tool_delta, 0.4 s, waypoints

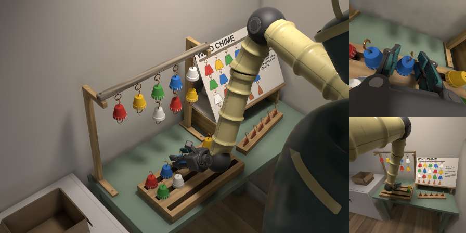R 28 1326 1283, -55 58 60, 74 0 67, 45. Camera 1403, 0 66 75, 100 -1 0

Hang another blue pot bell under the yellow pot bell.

R572478451500500500491
